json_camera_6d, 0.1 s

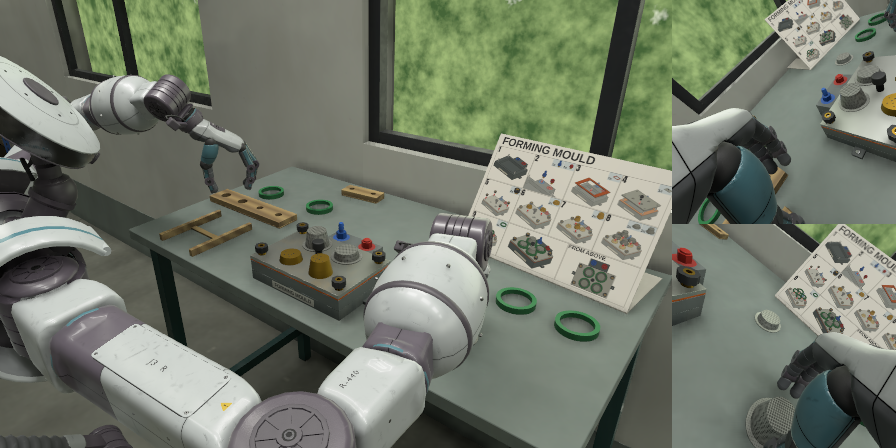R 240 175 996, 3 90 44, 51 -39 76, 64, tips 21 16 154, 33 100 155, 9 100 155. L -267 -103 1315, 3 90 43, -95 17 -27, 64, tips 22 -16 154, 34 -100 155, 9 -100 154. Base. Camera 1511, -3 -90 -44
{"right": {"position": [0.240, 0.175, 0.996], "rotation": [-0.860, -0.200, 0.470, 0.509, -0.394, 0.765], "gripper": 0.064, "thumb": [0.021, 0.016, 0.154], "index": [0.033, 0.100, 0.155], "middle": [0.009, 0.100, 0.155]}, "left": {"position": [-0.267, -0.103, 1.315], "rotation": [0.319, 0.399, -0.860, -0.947, 0.166, -0.274], "gripper": 0.064, "thumb": [0.022, -0.016, 0.154], "index": [0.034, -0.100, 0.155], "middle": [0.009, -0.100, 0.154]}, "base": [0.000, 0.000, 0.000]}

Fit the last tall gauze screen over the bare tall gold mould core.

{"right": {"position": [0.240, 0.189, 1.002], "rotation": [-0.859, -0.200, 0.471, 0.510, -0.394, 0.764], "gripper": 0.064, "thumb": [0.021, 0.016, 0.154], "index": [0.033, 0.100, 0.155], "middle": [0.009, 0.100, 0.155]}, "left": {"position": [-0.267, -0.103, 1.315], "rotation": [0.319, 0.399, -0.860, -0.947, 0.166, -0.274], "gripper": 0.064, "thumb": [0.022, -0.017, 0.154], "index": [0.033, -0.101, 0.155], "middle": [0.009, -0.100, 0.154]}, "base": [0.000, 0.000, 0.000]}
